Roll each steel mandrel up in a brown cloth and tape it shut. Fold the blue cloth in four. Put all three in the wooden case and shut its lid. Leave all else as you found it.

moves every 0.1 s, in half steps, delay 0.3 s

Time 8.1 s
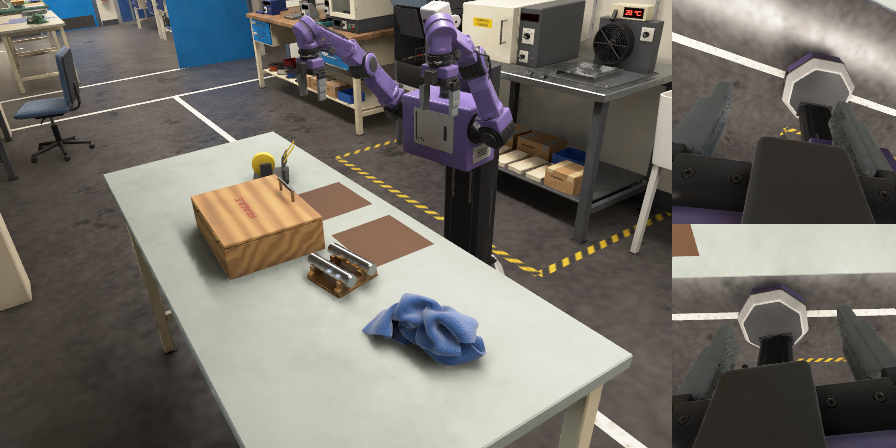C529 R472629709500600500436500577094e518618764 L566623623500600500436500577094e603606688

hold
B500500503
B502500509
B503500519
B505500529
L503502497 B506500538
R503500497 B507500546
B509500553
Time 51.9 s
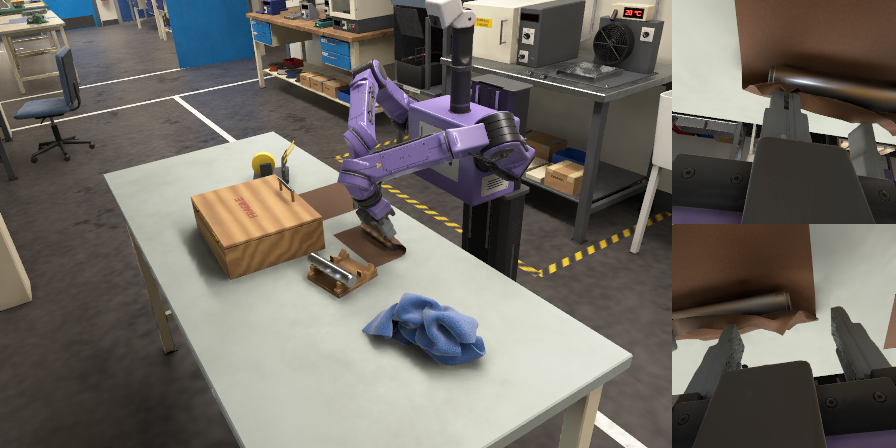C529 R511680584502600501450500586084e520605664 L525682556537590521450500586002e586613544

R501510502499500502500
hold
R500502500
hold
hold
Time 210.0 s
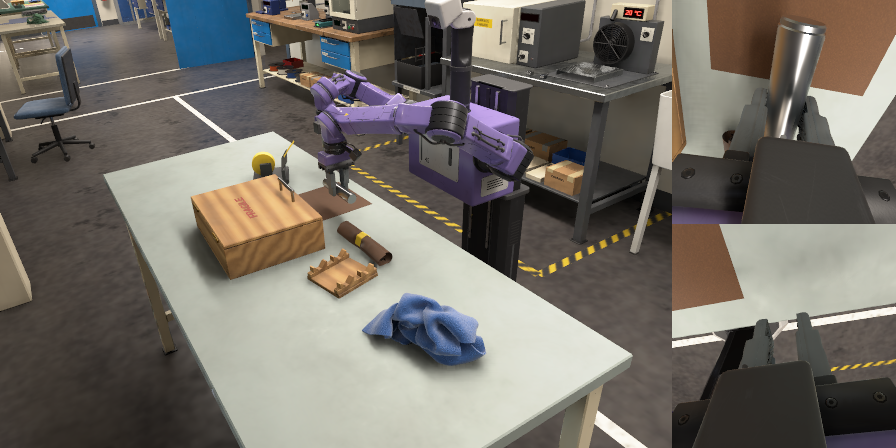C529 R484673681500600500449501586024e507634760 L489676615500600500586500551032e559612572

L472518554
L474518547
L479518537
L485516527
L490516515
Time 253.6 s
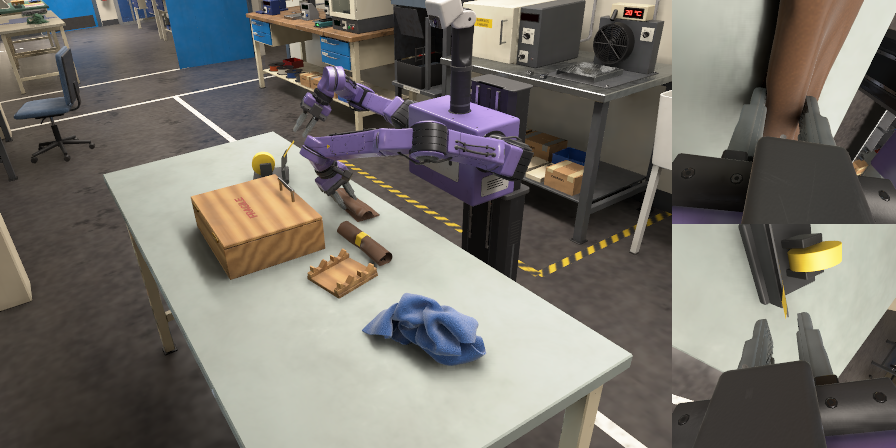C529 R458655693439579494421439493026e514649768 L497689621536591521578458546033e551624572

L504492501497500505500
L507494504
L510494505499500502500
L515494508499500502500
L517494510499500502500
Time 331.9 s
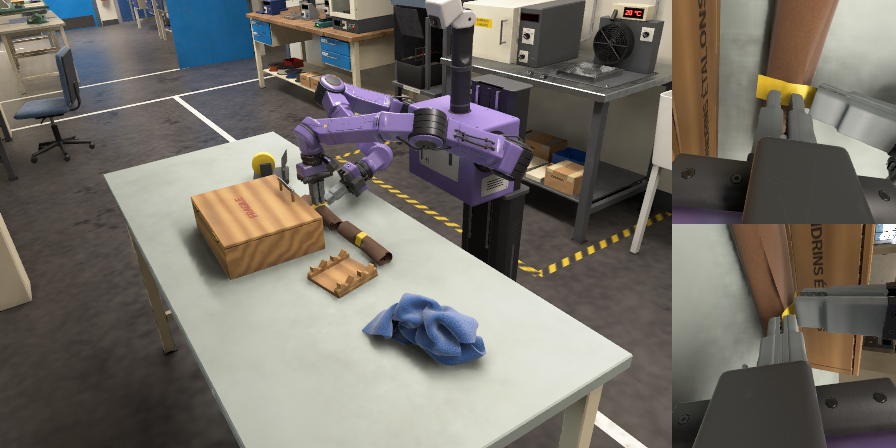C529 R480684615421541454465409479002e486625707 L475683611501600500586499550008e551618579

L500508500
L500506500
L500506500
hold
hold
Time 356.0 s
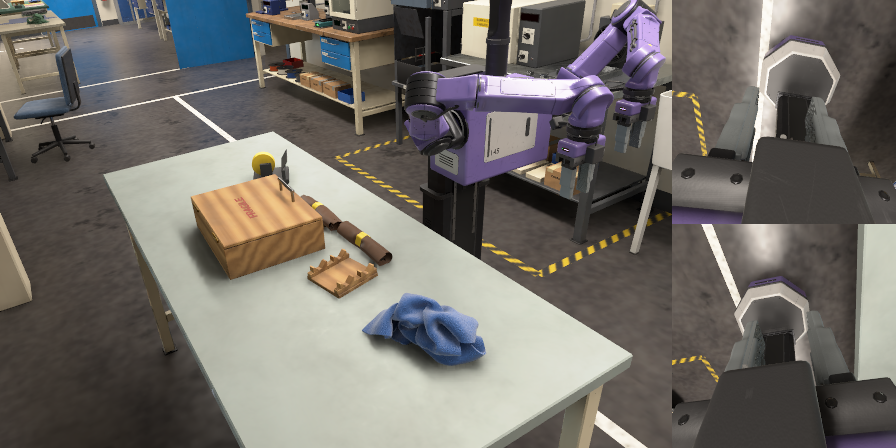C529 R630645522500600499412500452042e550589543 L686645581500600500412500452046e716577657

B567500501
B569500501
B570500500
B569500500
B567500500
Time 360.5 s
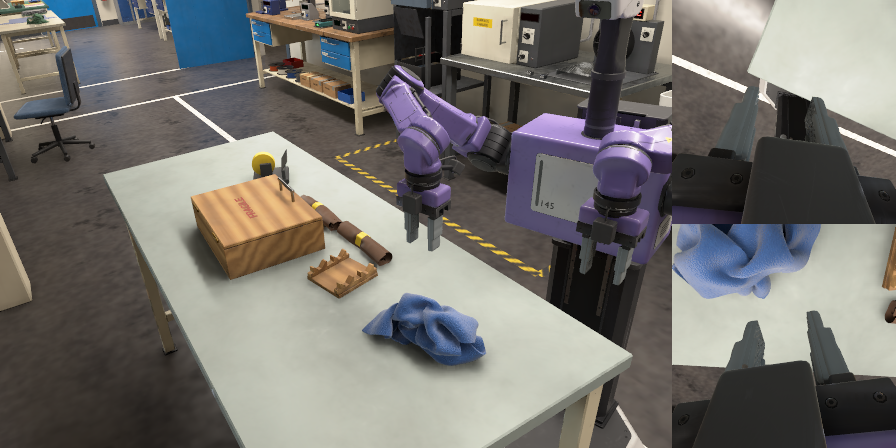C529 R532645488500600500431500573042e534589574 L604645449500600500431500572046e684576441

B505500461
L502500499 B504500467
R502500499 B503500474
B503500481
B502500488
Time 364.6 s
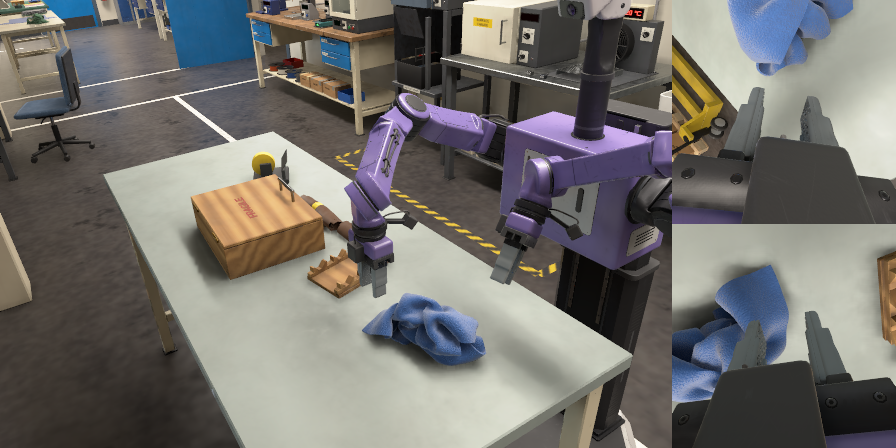C529 R509671480500600500449500586039e536605558 L570662469454580461549559564037e642581432

R495508489 L489514512484514502500e471496521
R498506492 L492508509490510503500
hold
L501502502498502501500
hold
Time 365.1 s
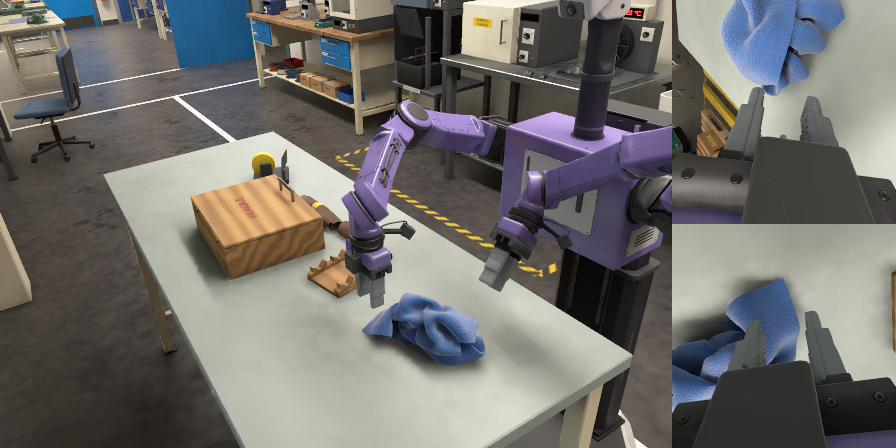C529 R507674476500600500449500586039e537608554 L567666472446572456555570546037e634580437

L500500500
hold
hold
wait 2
R500498500
hold
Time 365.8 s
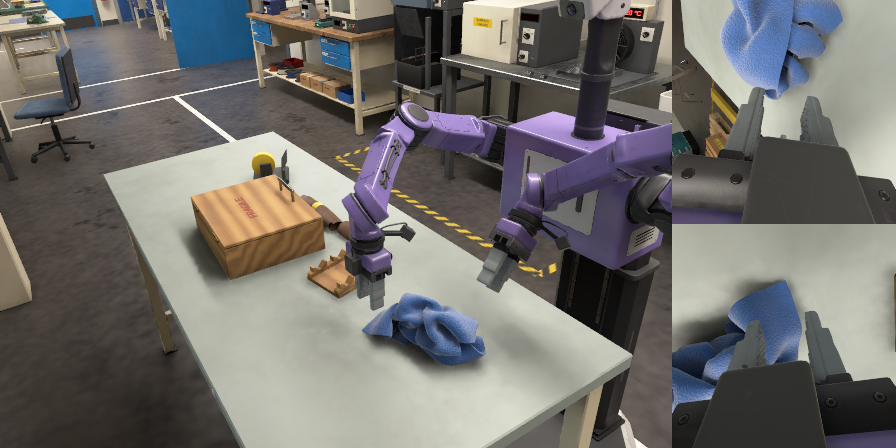C529 R507674476500600500449500586039e537608554 L567666473445571456555571544037e633580438

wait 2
R499518498498500499497
R498538494495502497500
R498558492495502495500
R497566490493500496500
R498560492e489534499
R496548495e491530498
R499534496
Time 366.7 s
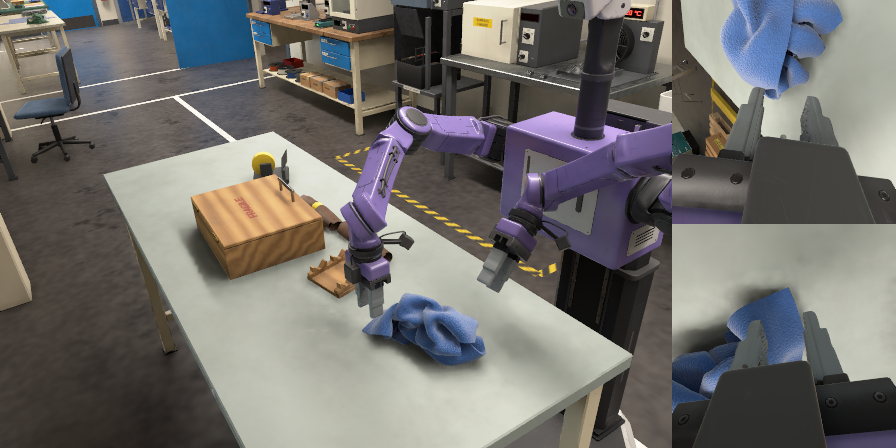C529 R507682475502600497449504586036e536612553 L567666473445571456555571544037e633580438

R499526498
R500520500
R500514500
R500510500
R500506500
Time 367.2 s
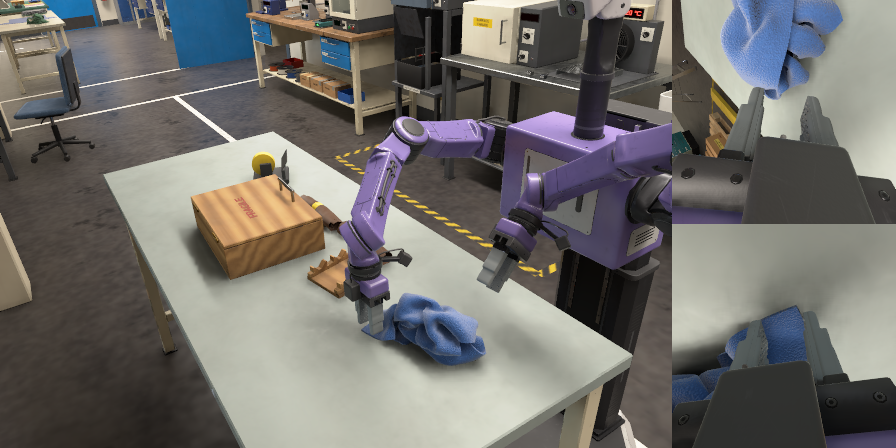C529 R507690474503600496449505586036e534616553 L567666473445571456555571544037e633580438

hold
hold
hold
hold
hold
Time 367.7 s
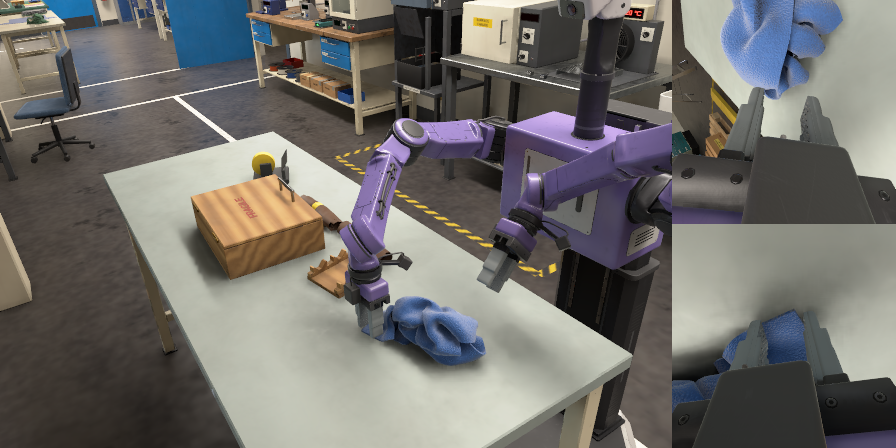C529 R507691474502600496449505586036e534617553 L567666473445571456555571544037e633580438

R500502500
R500504500
hold
R500504500
R500506500
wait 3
R500506500
R500506500500500500495
hold
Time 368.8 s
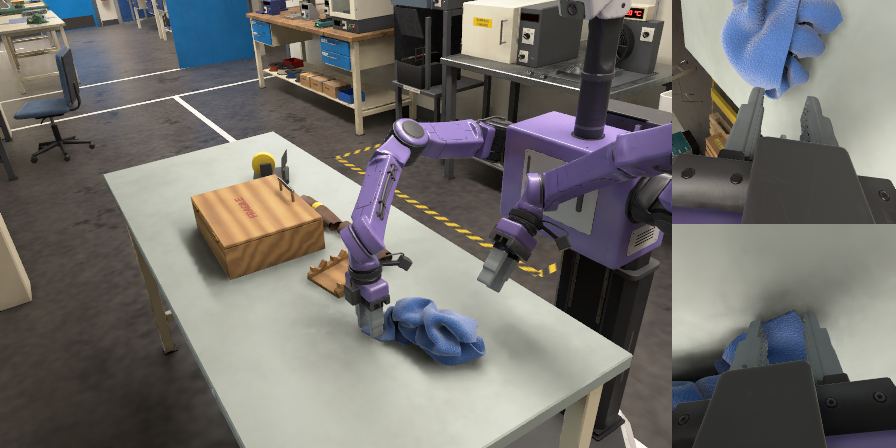C529 R507692474502600496449505586036e534617553 L567666473445571456555571544037e633580438

R501506498500500500496
hold
R503506497500500500495
R503506495
R503506495500500500495
R503506495
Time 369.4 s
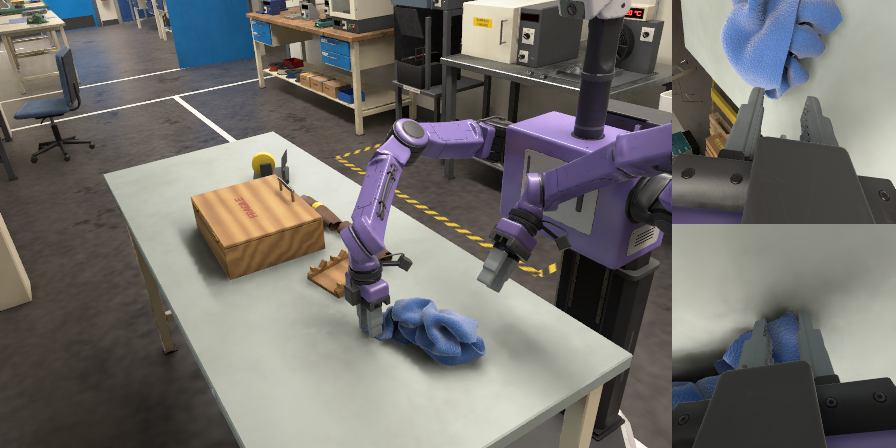C529 R507692474502600496449505586022e534617552 L567666473445571456555571544037e633580438

R503506495499500498496
hold
R503504495500500500496
R503506495
R503506495500500500497
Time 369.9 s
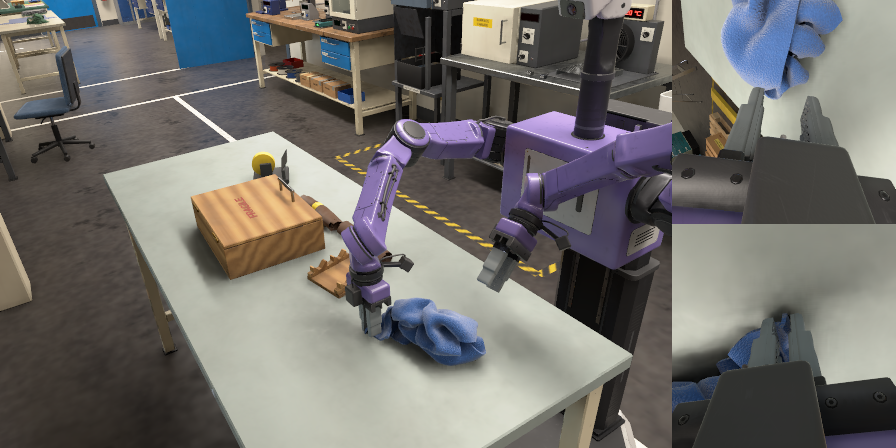C529 R507692473503600496449505586014e535617552 L567666473445571456555571544037e633580438

hold
R501506496
hold
R503506495
R501506498500500500490
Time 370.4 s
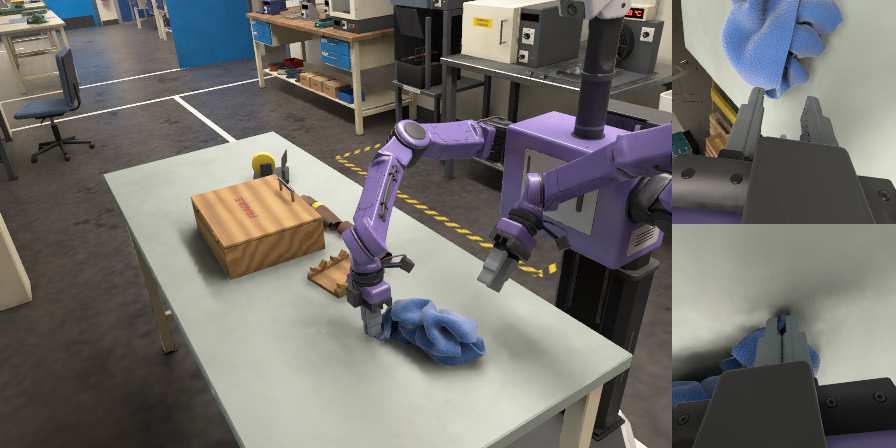C529 R508692472503600496449505586006e535618551 L567666473445571456555571544037e633580438

R501506498
hold
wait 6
R502494499498502501500 L505496495500504500500
R502480499499504502500 L507492490502506499500
R502462501497508505500 L510490485501508498500
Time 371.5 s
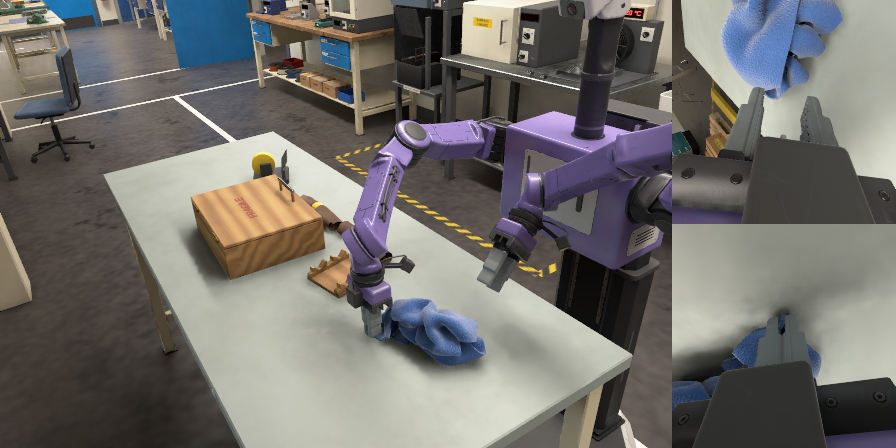C529 R508692472503600496449505586004e535618551 L567666473445571456555571544037e633580438

R502452501497510505500 L509492487501506498500
R503462503
L502498499500502500500
R499494502500502500500
R498500501500502500500
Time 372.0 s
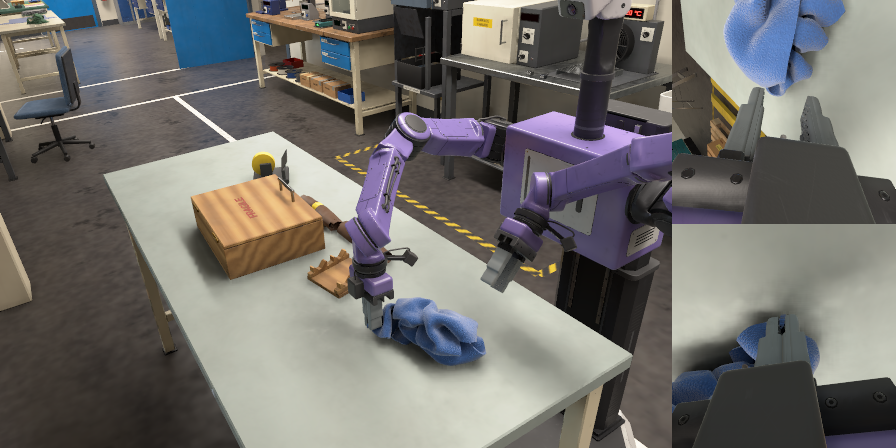C529 R509685472500600494453505588004e536612553 L568665470444572459558570542037e638581433

hold
hold
R504482501499506502500 L503498497505502496500
R509460502495514504500 L504496493512506490500
R518428503492526509500e506448529 L513492486523510485500
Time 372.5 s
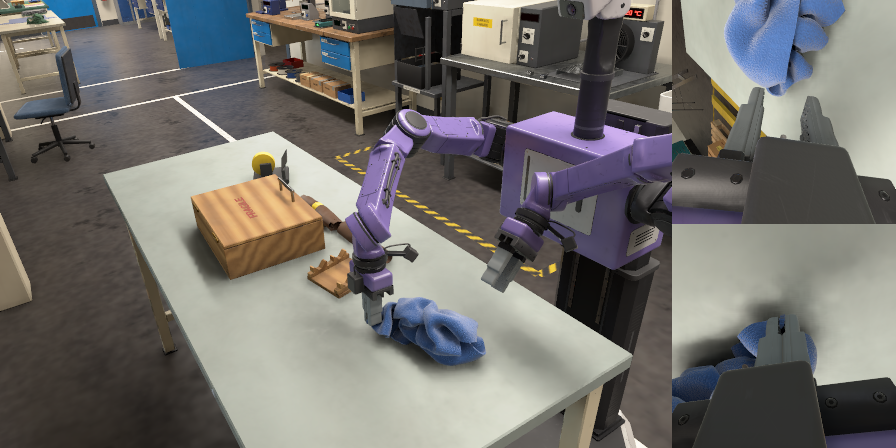C529 R508684472500600494454505588004e536612553 L568665470443572459558570542037e638582433

R526406505490534509500 L519488480530512481500
R533390505489540512500 L523486477534514480500
R533388505489540512500 L523484477536514481500
R531394506488542510500 L521484477537512483500
R529402506487540506500e534436526 L518484476535512486500
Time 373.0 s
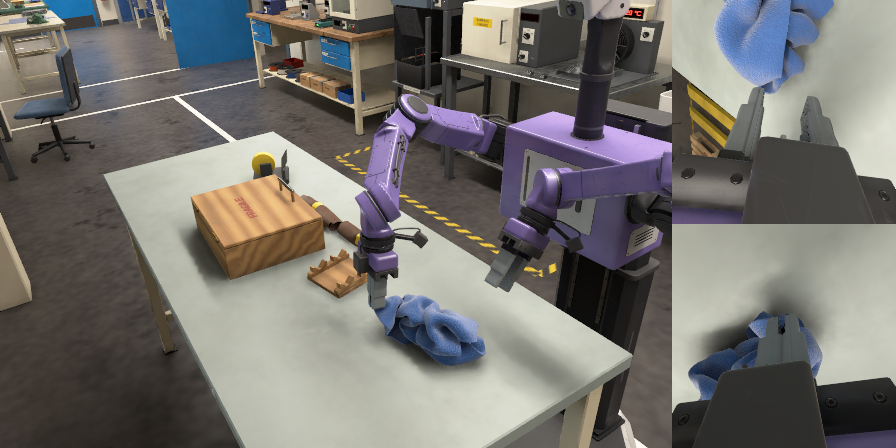C529 R512670473492599489470508595004e538600559 L571663467449583475568556548037e651590421

R528408504487542506500e536444523 L518484474534510486500
R530410502487542504500 L519484472535508486500
R532412501485542504500 L520482474536508488500
R532412501485542504500 L520482474537508490500
R532414501484542502500e547452518 L518482474533508491500
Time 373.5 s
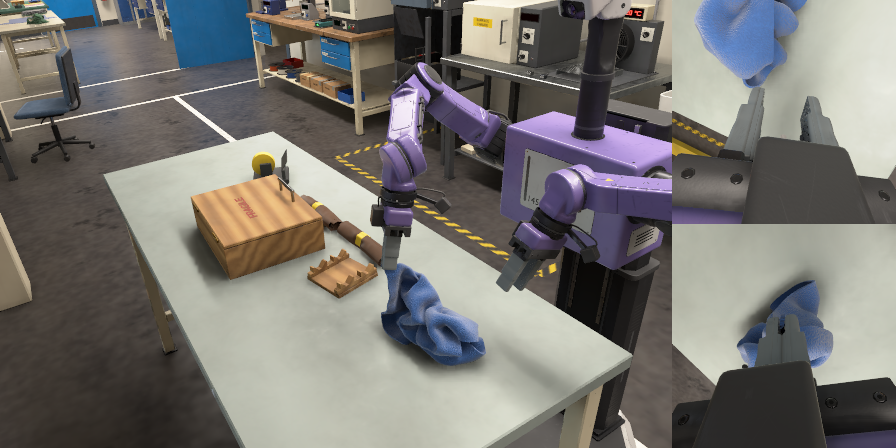C529 R518648474482597483499517599004e546586565 L575660462458591502577534554037e667604413

R530414502482542503500e545458518 L514484477529506492500
R526416505482538503500 L510488483521504492500
R523416508482536503500 L507492488513502494500
R522414512484534502500 L505496495508502498500
R521414515484534502500
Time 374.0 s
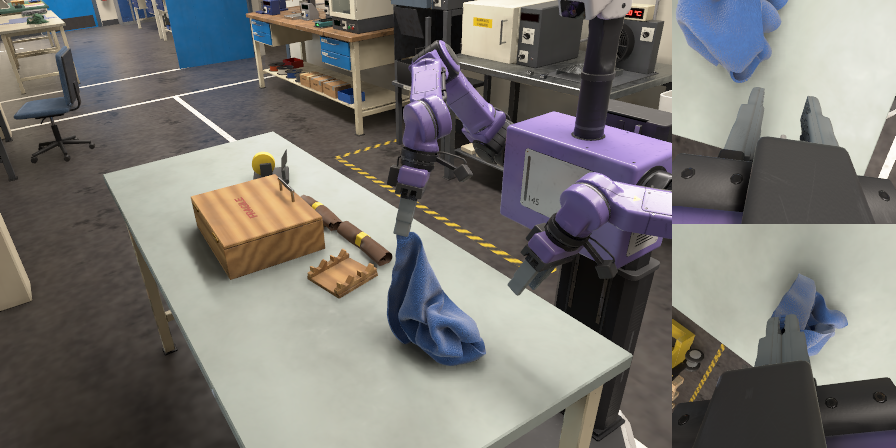C529 R525630474473594478528529591004e556575569 L579656457465590526582516555037e675613411

R519412515482532503500e542472523
R519412515482530503500e540474524
R517412516480530504500e540478522
R515414516480528504500e541478521
R515416516482528503500e540482518
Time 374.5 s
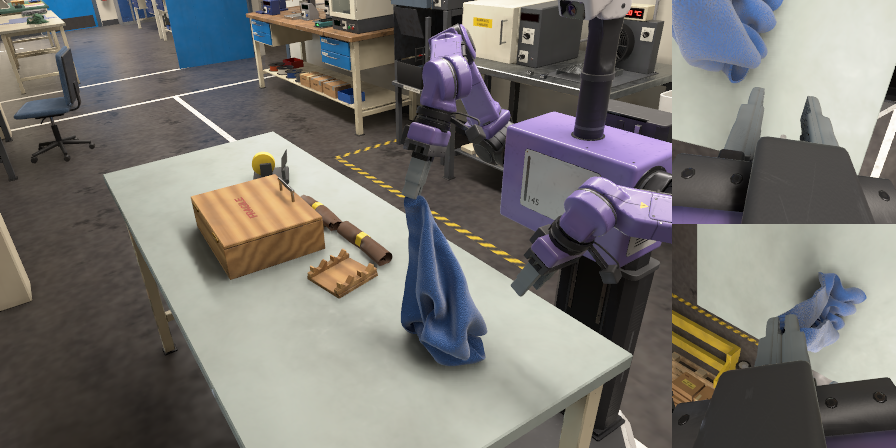C529 R529611477465590474548541578004e566568573 L579656456466590529582513555037e676614411

R513420517482526503500e538484516
R511424516484524502500e535486513
R508428514484522502500e530488510
R506430515486520502500
R506432513486518502500
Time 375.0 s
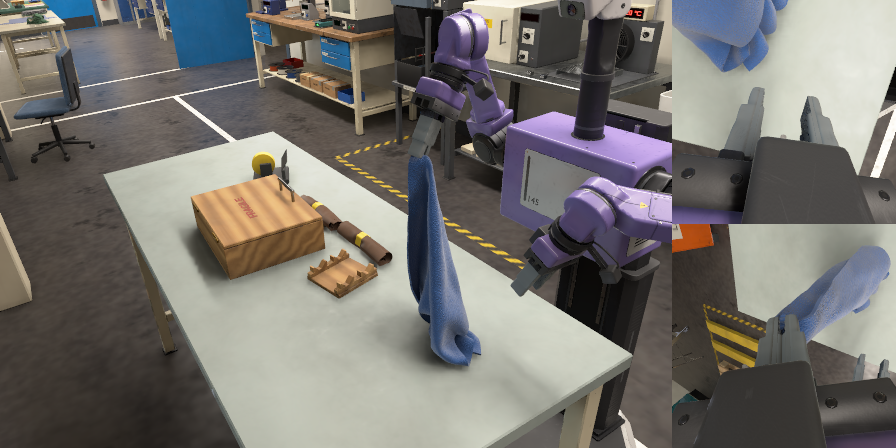C529 R533593480458585470561551560004e574564577 L579656456466590529582513555037e676614411

R506432513486516502500 L500500500
R506434513486516502500
R503440512486514502500
R501446512488514501500e509498502
R500458508490510503500e501500502
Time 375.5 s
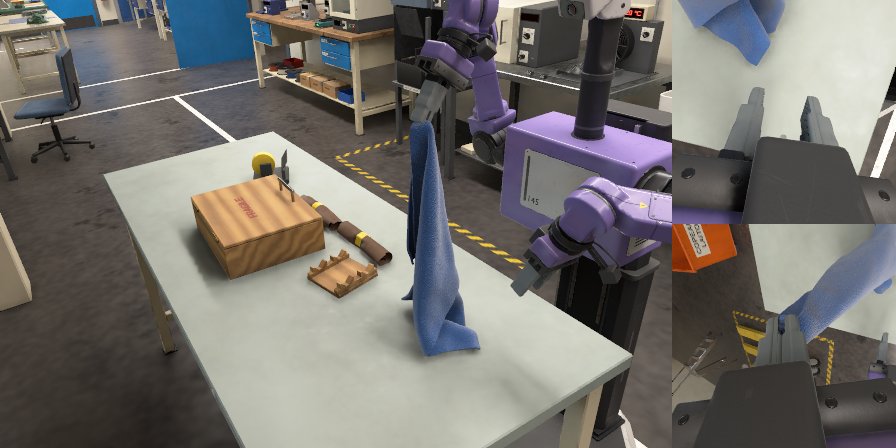C529 R534579483453582467567558546004e580562578 L579656456466590529582513555037e676614411

R500470506494508502500
R499482504496504501500
hold
hold
hold
